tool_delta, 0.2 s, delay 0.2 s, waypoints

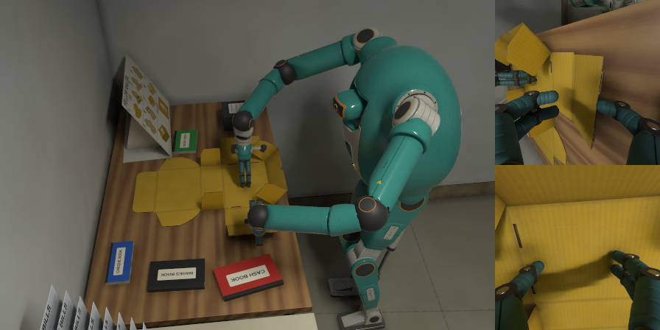R -43 1219 1490, -1 100 -1, 7 -1 -100, 100, tips 0 -60 146, 12 58 147, -12 58 147. L 0 1179 1182, -4 77 64, 6 64 -76, 49, tips 0 34 132, 12 -32 130, -12 -32 131. Base. Camera 1238, -2 62 78, 100 3 0

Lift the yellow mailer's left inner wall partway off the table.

R500498517499500500485t500507501i500496502m500501501 L498486489537501500495t500496500i500500500m500500499 B500500500
